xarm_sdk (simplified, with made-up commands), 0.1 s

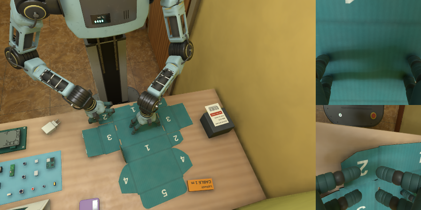R 293 -120 29, 1 34 -94, 2 94 34, 17, tips 19 -17 109, 19 17 109, -19 17 109, -19 -17 109. L 398 47 14, 0 0 -100, 1 100 0, 112, tips 18 66 131, 19 -66 131, -19 -67 131, -19 66 131. Base. Camera 767 -147 915, -43 28 -86, 39 92 11
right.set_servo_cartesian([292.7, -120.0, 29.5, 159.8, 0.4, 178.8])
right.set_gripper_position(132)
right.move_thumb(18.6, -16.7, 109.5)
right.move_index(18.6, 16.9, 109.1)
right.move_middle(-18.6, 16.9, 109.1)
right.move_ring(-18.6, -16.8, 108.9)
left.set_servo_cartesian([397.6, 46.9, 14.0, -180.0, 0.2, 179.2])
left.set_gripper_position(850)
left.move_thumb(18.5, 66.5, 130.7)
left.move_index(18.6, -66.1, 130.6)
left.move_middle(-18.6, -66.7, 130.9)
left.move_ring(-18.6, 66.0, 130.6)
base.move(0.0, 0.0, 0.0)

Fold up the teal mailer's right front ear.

right.set_servo_cartesian([292.9, -148.7, 13.1, 161.7, 0.2, 178.8])
right.set_gripper_position(134)
right.move_thumb(18.6, -16.5, 109.0)
right.move_index(18.6, 17.2, 108.6)
right.move_middle(-18.6, 17.2, 108.6)
right.move_ring(-18.6, -16.6, 109.0)
left.set_servo_cartesian([396.3, 47.1, 5.3, -180.1, -0.1, 179.3])
left.set_gripper_position(772)
left.move_thumb(18.7, 63.1, 132.2)
left.move_index(18.6, -63.5, 131.6)
left.move_middle(-18.6, -62.7, 132.7)
left.move_ring(-18.6, 61.0, 133.6)
